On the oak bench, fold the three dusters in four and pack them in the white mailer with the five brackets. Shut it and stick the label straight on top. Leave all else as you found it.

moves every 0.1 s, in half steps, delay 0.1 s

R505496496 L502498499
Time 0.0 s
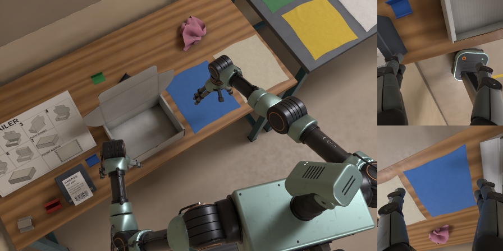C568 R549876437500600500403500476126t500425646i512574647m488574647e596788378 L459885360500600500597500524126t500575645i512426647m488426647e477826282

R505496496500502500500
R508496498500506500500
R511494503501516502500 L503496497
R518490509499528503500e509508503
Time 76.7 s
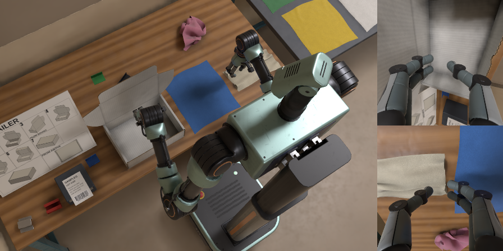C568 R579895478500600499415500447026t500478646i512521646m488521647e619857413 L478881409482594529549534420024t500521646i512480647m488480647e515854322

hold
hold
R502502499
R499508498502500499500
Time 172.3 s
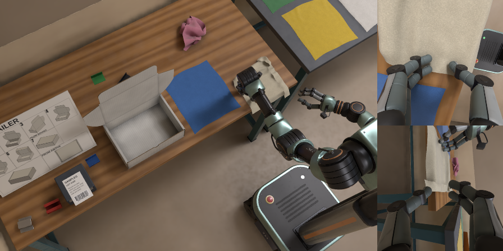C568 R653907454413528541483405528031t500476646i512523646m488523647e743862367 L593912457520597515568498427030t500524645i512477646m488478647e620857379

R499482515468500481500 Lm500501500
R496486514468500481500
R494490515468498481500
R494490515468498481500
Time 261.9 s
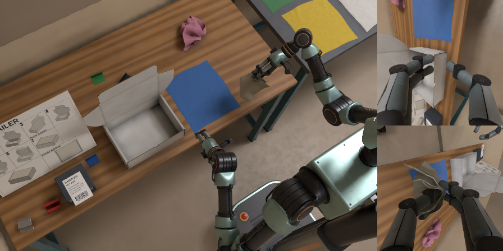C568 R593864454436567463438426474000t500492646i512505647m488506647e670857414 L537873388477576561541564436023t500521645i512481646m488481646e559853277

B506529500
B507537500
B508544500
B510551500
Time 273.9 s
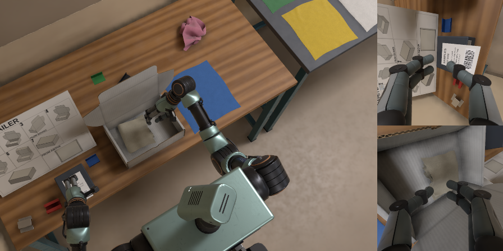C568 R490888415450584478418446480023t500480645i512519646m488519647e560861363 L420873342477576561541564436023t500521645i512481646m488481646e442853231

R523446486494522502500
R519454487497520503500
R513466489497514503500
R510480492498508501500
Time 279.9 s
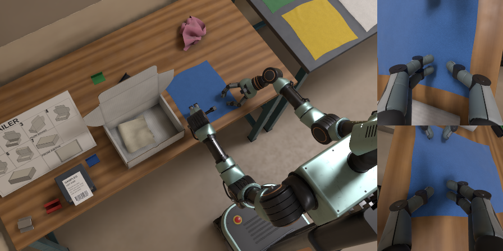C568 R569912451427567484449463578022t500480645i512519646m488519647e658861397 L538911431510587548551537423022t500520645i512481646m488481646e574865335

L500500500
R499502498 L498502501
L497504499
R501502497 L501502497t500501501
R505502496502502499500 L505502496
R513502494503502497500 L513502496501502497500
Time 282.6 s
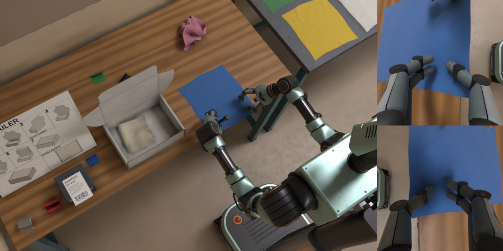C568 R588912446438579499450462578022t500481645i512519646m488519647e668868380 L557911425526579556551538423022t500520645i512481646m488481646e583869325

R509506489499500503500 L509504489
R509506489 L509504489t500508502
R509504489 L507502489
R508494491 L503492491
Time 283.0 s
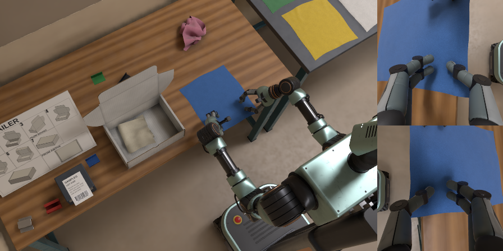C568 R589912445436577498451462578022t500481645i512519646m488519647e670868379 L558912424526579556551538423022t500520645i512481646m488481646e585869324

R508482493t500492502 L501482491500500500500
R511470494505500503500 L500470487505500503500
R519464494512500504500t500502500 L498464480511500507500t500497499
R532472489520498510500t500505499 L497470465520500515500t500494498
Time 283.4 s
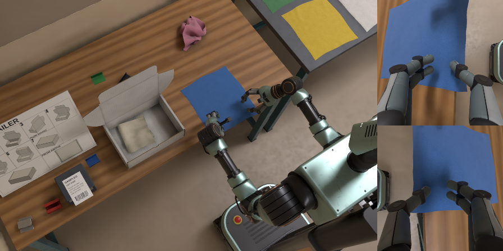C568 R592907444436577501452458577029t500474647i512519646m488519647e672869376 L557907421525577558550541424028t500526647i512481646m488481646e586869320

R543480484528498514500t500506498 L498480454527502518500
R548488480532498519500t500504499 L500490448530502520500
R549492477532498521500 L499494446532500521500t500499500
R543496477530500522500 L503496451532500521500
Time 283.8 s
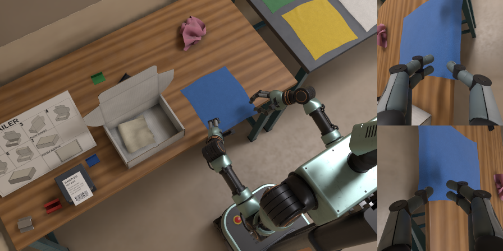C568 R601904440427567515457438565023t500480646i512519646m488519647e685870364 L557904411515567573543562434023t500521645i512481646m488481646e590870302

R537500477530500522500 L505500456532500521500
R532506477532500521500 L506506460532500521500
R529508478532502521500 L506510462530500522500
R527512479532502521500 L510512465530498522500
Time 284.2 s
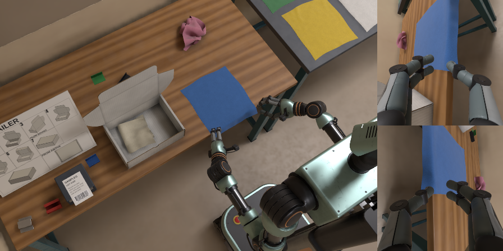C568 R607904437419552527466421551023t500480646i512519646m488519647e695868355 L557904404507552585533579449023t500521645i512481646m488481646e594867289

R523514480530502520500 L509514470530498520500
R519520481529502518500 L508518474530498520500
R516520484526502517500 L508518480527498518500
R513524487526502517500 L508524485525498517500
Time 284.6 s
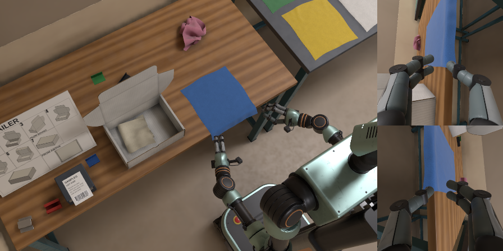C568 R611907433414534538478408533022t500480646i512519646m488519647e702865348 L559907398500534594521592467023t500521645i512481646m488481646e598864279

R510526491526502517500 L506526487525498517500
R508532491524502515500 L505532490525498517500
R501536497524502515500 L501536497523500518500
R493542504521500514500 L498542507522500516500
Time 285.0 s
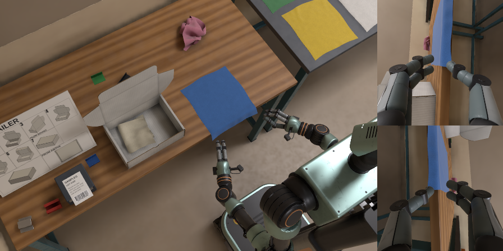C568 R613913431411517543489402517022t500480646i512519646m488519647e702864347 L560913396496517598511598484023t500521645i512481646m488481646e599864279

R489536510516500510500 L496536514516498511500
R489526510510500505500 L495526516511498507500
R493510504505500503500
R498502501 L500502500
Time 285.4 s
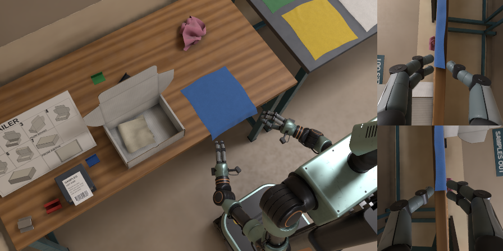C568 R611920433411507545496400507022t500480646i512519646m488519647e697867353 L559920399494506600504600494023t500521645i512481646m488481646e596867287

L501498497
hold
R500498500t500496500i500504500m500504500 Lt500505500i500495500m500495500
R498498501t500489500i500511500m500511500 L499500503t500511500i500489500m500489500
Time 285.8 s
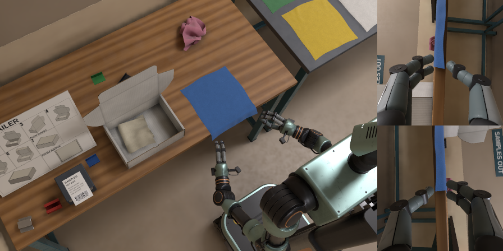C568 R611920433411507545496400506023t500480646i512519646m488519647e697867354 L559920398494506600504600494023t500521645i512481646m488481646e596867288

R494500502 L498500507t500510500
R487500506 L497500511
R482500510 L495500516
R478500511503502501500 L495500523
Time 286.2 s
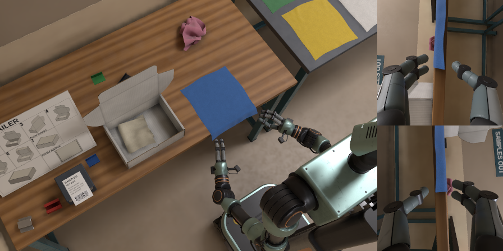C568 R609920434411507545496400506043t500469646i512530646m488529647e696868354 L558920400494506600504600494043t500531645i512471646m488471646e596867289

R477500512 L494500527
R475500514 L494500527
R475498514 L495500525
R478498511 L495498525
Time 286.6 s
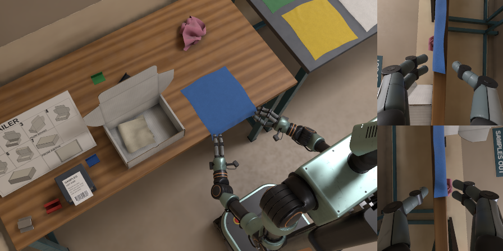C568 R603920437411506545497400505044t500469646i512530646m488530647e690869358 L557920407494506600504600494044t500531645i512470646m488470646e594869295

R482498510 L499498521
R488500508 L499498515
R493498504 L500498506
R498494501 L501494502
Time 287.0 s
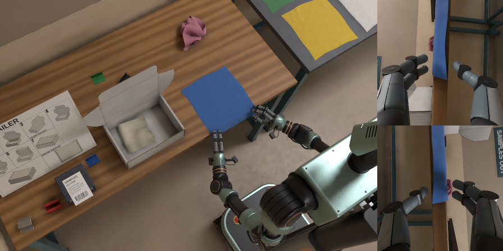C568 R600920439411506545496400505044t500469646i512530646m488530647e688869359 L556920410494506600504600494044t500531645i512470646m488470646e594869297

R499486498 L500488500
R501478497 L501478497
R503474497 L501474497
R501476497 L501478497
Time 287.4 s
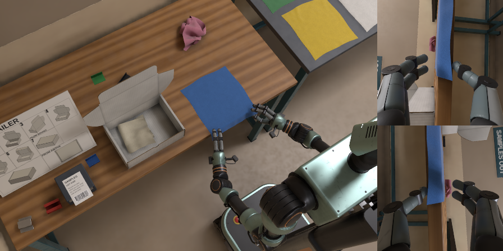C568 R600917439411506545496400505044t500469646i512530646m488530647e688869358 L556917410494506600504600494044t500531645i512470646m488470646e594869297

R501482497 L502482499
hold
Rt500505499
hold
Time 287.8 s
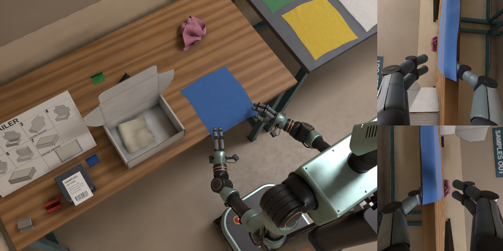C568 R600915439411506545496400506045t500468646i512530646m488530647e690869356 L556914410494506600504600494044t500531645i512470646m488470646e595869295

R500498500
Rt500499500
Rt500499500
Rt500505500i500496500m500495500 Lt500495500i500504500m500505500
Rt500505500
Ri500496500m500495500 Lt500495500i500504500
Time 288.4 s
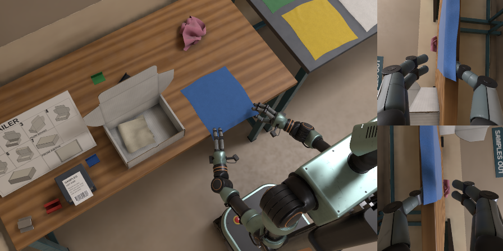C568 R600915439411506545496400506041t500471645i512529646m488528647e689869356 L557915410494506600504600494040t500529645i512472646m488472646e595869295

Rt500505500i500496500m500495500 Lt500495500i500504500m500505500
Rt500505500i500496500m500495500 Lt500495500i500504500m500505500
R500498500t500505500i500496500m500495500 Lt500495500i500504500
Rt500505500i500496500m500495500 Lt500495500i500504500m500505500
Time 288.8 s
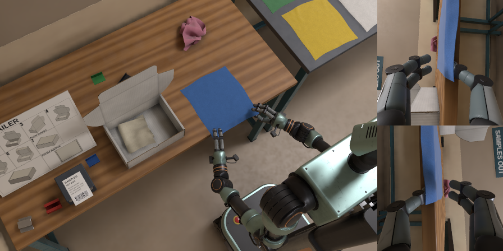C568 R600915439411506545496400506031t500476646i512524646m488522647e690869356 L557915410494506600504600494029t500523645i512476646m488478646e595869295

Rt500505500i500496500m500495500 Lt500495500i500504500m500505500
Rt500505500i500496500m500495500 Lt500495500i500504500
Rt500506500i500496501m500495500 Lt500495500i500504500m500505500
Rt500506500i500496501m500495500 Lt500495500i500504500m500505500
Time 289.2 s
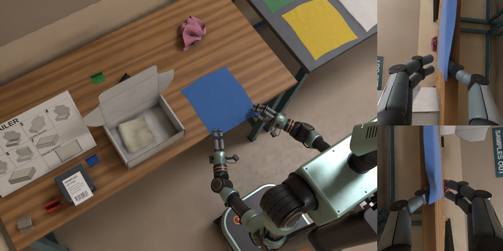C568 R601915439411506545496400506022t500480646i512519646m488516647e690869356 L557915410494506600504600494018t500517645i512481646m488483646e595869295

Rt500506500i500495500m500495500 Lt500495500i500504500
Rt500506500i500494500m500495500 Lt500495500i500504500m500505500
Rt500507500i500494500m500495500 Lt500495500i500504500m500505500
Rt500507499i500494500m500495500 Lt500495500i500504500m500505500
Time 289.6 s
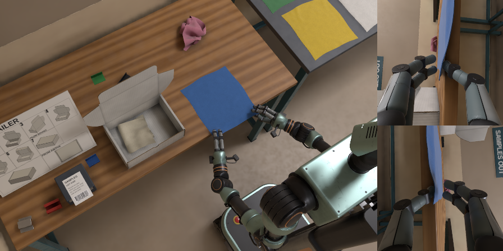C568 R601915438411506545496400506011t500485646i512514647m488511647e690869356 L557915410494506600504600494008t500511645i512485646m488488647e595869295

Rt500507499i500494500m500495500 Lt500495500i500504500m500505500
Rt500507499i500494500m500494500 Lt500495500i500504500m500505500
Rt500506500i500494500m500494500 Lt500495500i500504500m500505500
Rt500506499i500494499m500494499 Lt500495500i500504500m500506500
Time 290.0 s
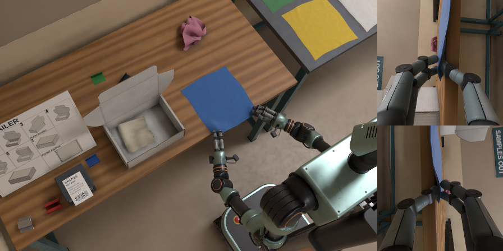C568 R601915438411506545496400506000t500490646i512508647m488506647e690869356 L557915410494506600504600494000t500506646i512490646m488492647e595869295

Rt500502499i500492499m500494499 Li500505500m500507499
Rt500509496i500493497m500493497 Lt500498499i500505500
Rt500517492i500488494m500486493 Li500506499m500504498
Rt500524487i500483491m500481490 Li500507499
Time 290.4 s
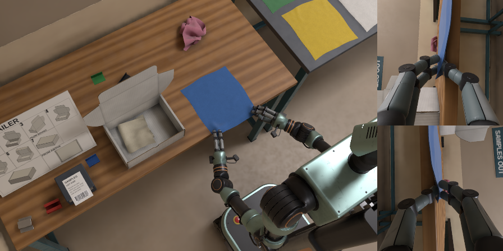C568 R601915438411506545496400506000t500490647i512505648m488505648e690869356 L557915410494506600504600494000t500507647i512492648m488494649e595869295

Rt500525487i500483491m500481490 Li500507499
Rt500523487m500483491 Lt500493497i500504498m500506497
Rt500518491i500488494m500488494 Lt500488495i500508496m500511496
Rt500511495i500492497m500492497 Lt500483492i500511494m500514494
Lt500486493i500510495m500512495
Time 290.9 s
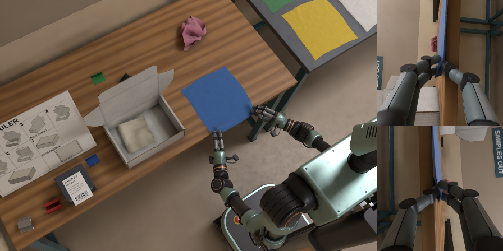C568 R600914439411506545496400505000t500493646i512504647m488502647e689869356 L557915410494506600504600494000t500506647i512494647m488495648e595869295

Ri500492496m500492496 L501500497i500509496m500511495
R501502497 Lt500487494
R501502497500498500500
R501504497t500513494i500491496m500491496 L501502497
Rt500512494m500492496
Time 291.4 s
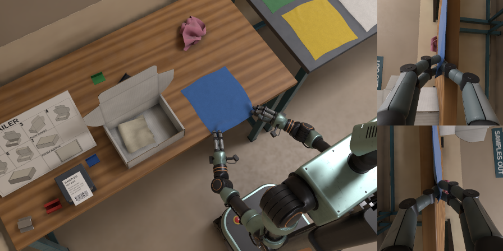C568 R600915439411506545496400505000t500493646i512505647m488503647e690869356 L557915410494506600504600494000t500506647i512494647m488495648e595869295

R501502497t500513494m500491496
R501504497497500499500t500515493i500489495m500489495 L500500500
Rt500517491i500487494m500487494
Rt500518490i500486493m500486493
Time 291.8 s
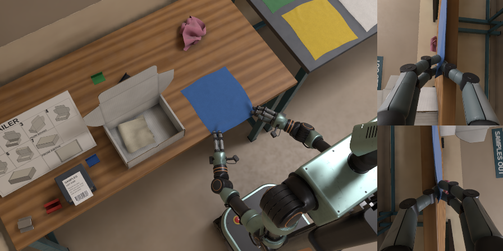C568 R601915438411506544496400506000t500493646i512505647m488503647e690869357 L557916410494506600504600494000t500506647i512494647m488495648e595869295

Rt500517491i500487494m500487494
Rt500511494i500492496m500491496
Rt500513493i500490495m500490495
Rt500512494i500491496m500491496
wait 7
R502492499 L502492499499500498500
R502482499 L501482497
R503464497497500499500 L503464497497500497500
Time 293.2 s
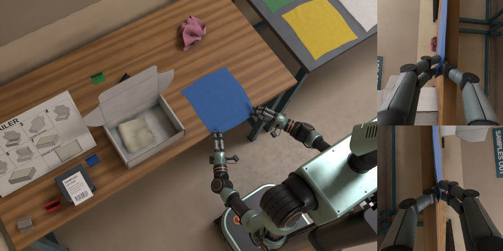C568 R601915438411507545496400507000t500493646i512505647m488503647e690869356 L557915410494506600505600494000t500506647i512494647m488495648e595869295

R503448497495500497500 L504450494495500497500
R503436497494500496500 L504436494494502496500
R503428497495498497500 L503430497494502496500
R502424499495498497500 L499424498494502496500
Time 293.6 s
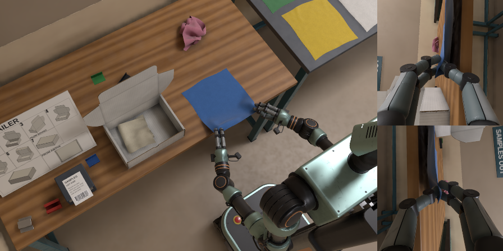C568 R601902438411511544493401510000t500493646i512505647m488503647e693867350 L557902409496511599507599489000t500506647i512494647m488495648e600867289

R502428499492496496500 L499426498494502496500
R500426500492496496500 L499426498494504496500
R502424499493496498500 L500424500494504496500
R502424499493498498500 L500424500494504496500
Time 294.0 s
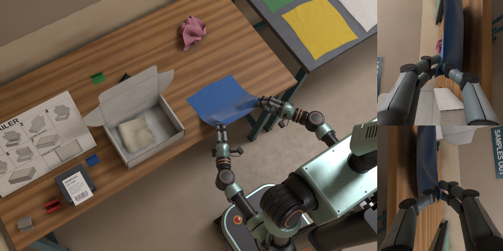C568 R601889438410515541490402514000t500493646i512505647m488503647e695866347 L557889409498515599509598485000t500506647i512494647m488495648e601865286

R502426499494498496500 L500426500496502493500
R500426500494498496500 L499426498496502493500
R500424500493496498500t500512495 L499424498494502496500
R501426497493496498500 L501426497494504496500
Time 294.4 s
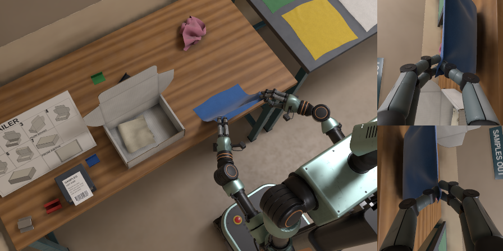C568 R601873438410519539487403519000t500493646i512505647m488503647e694866346 L557873409500519598513597481000t500506647i512494647m488495648e599865284

R501424497495496497500 L502426499496504495500
R503424497495496497500 L503426497496504495500
R503426497493496498500 L503426495494502496500
R503434497495498497500 L503432495495502497500
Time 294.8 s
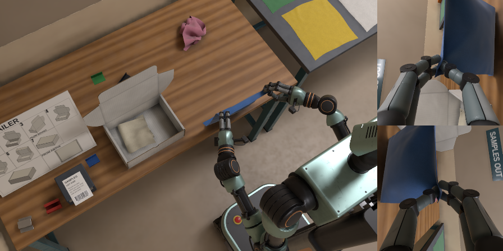C568 R602858437409523536485404523000t500493646i512505647m488503647e693867350 L557858408503523597516596477000t500506647i512494647m488495648e595866285

R503444495496498499500 L503444497497502497500
R503458495497498499500i500491496 L503458497
R503474497 L503472497499502498500
R503488497
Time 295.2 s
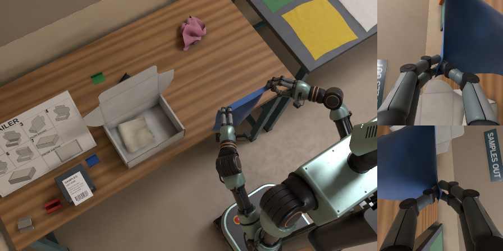C568 R602848437409525534483405525000t500493646i512505647m488503647e691868355 L558848408505525597517595474000t500506647i512494647m488495648e589868288

L501494497
R501498497
hold
hold
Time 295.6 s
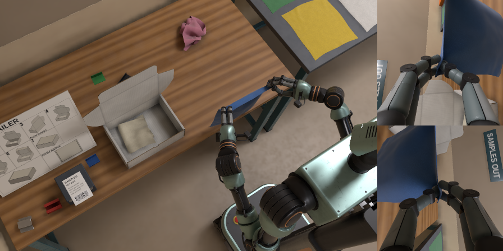C568 R602847437409525534483405525000t500493646i512505647m488503647e691868356 L558847407505525597517595474000t500506647i512494647m488495648e587868288

hold
R502498499498500501500
hold
hold
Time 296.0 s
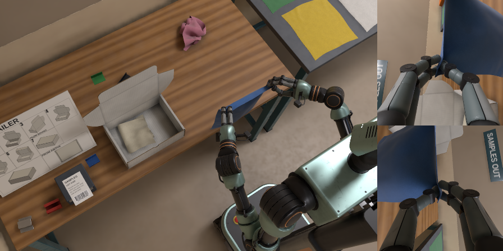C568 R602847437409525534483405526000t500493646i512505647m488503647e691869356 L558847408505525597517595474000t500506647i512494647m488495648e587868288

hold
hold
hold
hold
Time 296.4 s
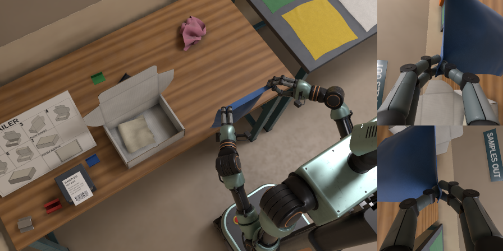C568 R602847437409525534483405526000t500493646i512505647m488503647e691869356 L558847408505525597517595474000t500506647i512494647m488495648e587868288

hold
R504502494 L504502494
R507506489502500499500 L509506489501500502500
R512516479503500501500 L515514480503500503500
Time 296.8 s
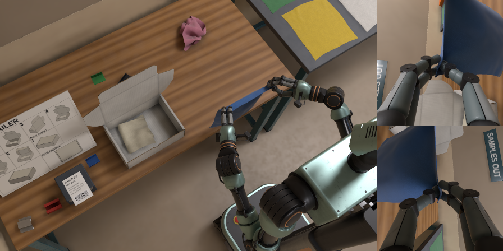C568 R603848436409525534483405526000t500493646i512505647m488503647e692868356 L558848407505525597517595474000t500506647i512494647m488495648e587868287

R518524473503500503500 L518524473
R520534470 L520534470503500503500
R518542473503500501500 L518542473503500503500
R514552479 L514552479503498501500
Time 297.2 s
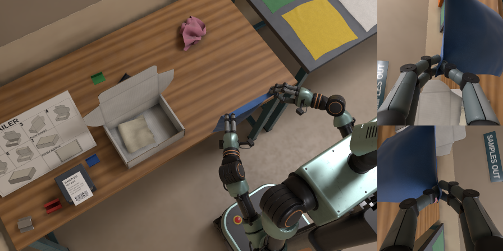C568 R606853431409523534484404524000t500493646i512505647m488503647e697866348 L562853402505523597515596476000t500506647i512494647m488495648e593865280

R510558484502502499500 L511558484
R507556489 L509558489500498500500
R503552495499502498500 L504552494498498501500
R493542511497504497500 L494540513496496499500
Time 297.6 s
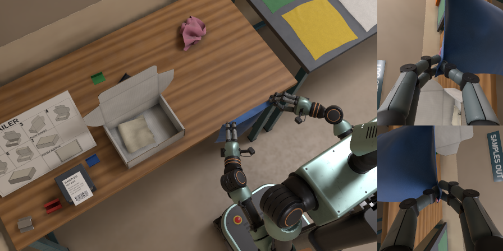C568 R608865428409523535484404523000t500493646i512505647m488503647e700862340 L564865399503523597515596477000t500506647i512494647m488495648e601861274

R482532529494506494500 L482532529492496496500
R472526543491504492500 L472528543490496495500
R468522549491504492500 L468524549490496495500
R468518549492504494500 L468518549491496497500
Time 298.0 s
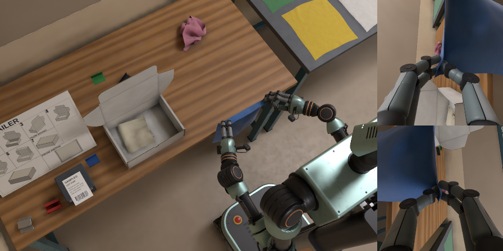C568 R604872434411528537482406528000t500493646i512505647m488503647e695864343 L560872405501528596518594472000t500506647i512494647m488495648e601864281

R469514546494502496500 L469514546492498496500
R470512544494500496500 L470512544492498496500
R469510546494502496500 L469510546492498496500
R469510546494502496500 L469510548492498496500
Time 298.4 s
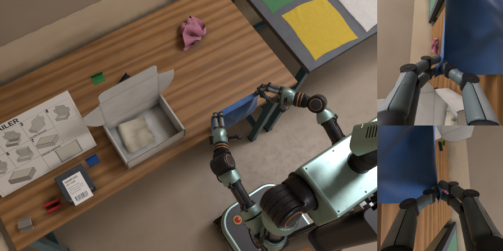C568 R597876444413533536479408533000t500493646i512505647m488503647e688868354 L553876415501533594521592467000t500506647i512494647m488495648e596868293

R471510545494502496500 L469510546493500498500
R471512545494502496500 L469512546495500497500
R471512545494500496500 L470512544495498497500
R472514543494500496500 L471514541494498496500
